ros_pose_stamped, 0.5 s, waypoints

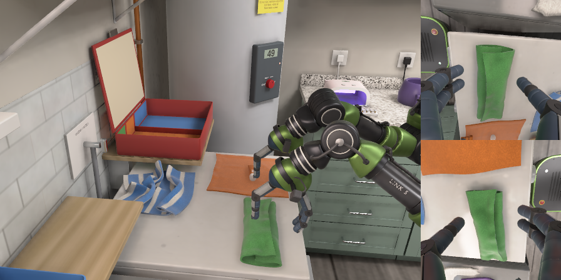R 492 -88 113, 17 0 -99, -99 0 -17, 79, tips 0 -49 146, 12 47 147, -12 48 147. L 493 96 113, 17 0 -98, 98 -1 17, 79, tips 0 48 146, 12 -48 147, -12 -48 147. Base. Camera 561 797 628, 11 -90 -42, -99 -13 1
right_pose: {position: {x: 0.4919, y: -0.0880, z: 0.1134}, orientation: {x: -0.703, y: 0.706, z: -0.062, w: 0.059}}
right_gripper: {position: 0.0794}
right_thumb: {thumb_x: 0.0000, thumb_y: -0.0488, thumb_z: 0.1458}
right_index: {index_x: 0.0115, index_y: 0.0474, index_z: 0.1467}
right_middle: {middle_x: -0.0115, middle_y: 0.0480, middle_z: 0.1468}
left_pose: {position: {x: 0.4927, y: 0.0961, z: 0.1126}, orientation: {x: 0.707, y: 0.702, z: 0.061, w: 0.063}}
left_gripper: {position: 0.0789}
left_thumb: {thumb_x: 0.0000, thumb_y: 0.0482, thumb_z: 0.1459}
left_index: {index_x: 0.0115, index_y: -0.0480, index_z: 0.1470}
left_middle: {middle_x: -0.0115, middle_y: -0.0475, middle_z: 0.1468}
base: {forward: 0.0000, left: 0.0000, turn_left: 0.000}

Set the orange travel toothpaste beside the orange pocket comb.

right_pose: {position: {x: 0.4921, y: -0.0913, z: 0.1128}, orientation: {x: -0.703, y: 0.706, z: -0.060, w: 0.060}}
right_gripper: {position: 0.0804}
right_thumb: {thumb_x: 0.0000, thumb_y: -0.0493, thumb_z: 0.1458}
right_index: {index_x: 0.0115, index_y: 0.0482, index_z: 0.1467}
right_middle: {middle_x: -0.0115, middle_y: 0.0487, middle_z: 0.1468}
left_pose: {position: {x: 0.4933, y: 0.0929, z: 0.1128}, orientation: {x: 0.707, y: 0.702, z: 0.062, w: 0.061}}
left_gripper: {position: 0.0796}
left_thumb: {thumb_x: 0.0000, thumb_y: 0.0486, thumb_z: 0.1459}
left_index: {index_x: 0.0115, index_y: -0.0484, index_z: 0.1470}
left_middle: {middle_x: -0.0115, middle_y: -0.0474, middle_z: 0.1468}
base: {forward: 0.0010, left: -0.0979, turn_left: 0.000}
